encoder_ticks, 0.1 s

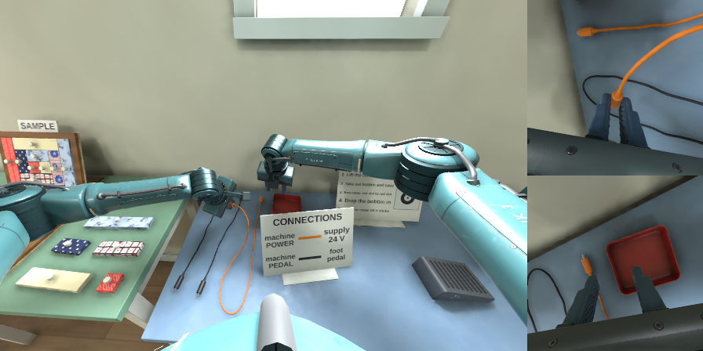R joints 90 8 -103 70 -103 72 78, 586 -17 106, 31 -4 -95, -21 -98 -3, 44. L joints 74 43 -90 108 48 -68 -37, 526 141 83, 51 -9 -86, -80 32 -51, 13. Torso joints 310. Base. Head 3 38. Camera 116 4 531, 79 4 -61, 5 -100 0
3077,2142,878,2841,873,2869,2938,44,2894,2533,1022,3277,2593,1279,1628,13,310,0,0,2048,2081,2480

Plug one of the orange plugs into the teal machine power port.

3041,2051,860,2722,845,2826,2868,44,2879,2566,1051,3320,2624,1258,1808,0,309,0,0,2048,2081,2480
